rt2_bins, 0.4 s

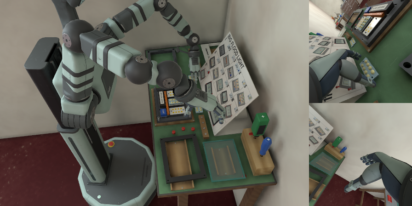R 496 -263 1223, 0 0 -100, 100 0 0, 81, tips 13 -10 103, 18 89 104, 3 90 105, -11 90 102. L 473 307 804, 0 -2 -100, -17 98 -2, 80, tips 13 7 104, 20 -86 105, 5 -86 105, -8 -34 55. Base. Camera 450 -748 1869, -12 63 -77, 99 10 -8

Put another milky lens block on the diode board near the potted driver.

0 128 128 128 128 128 128 0 128 128 128 128 128 128 128 128 128 128 128 128 128 128 119 128 128 128 2 128 128 128 128 128 128 128 128 128 128 128 128 128 128 128
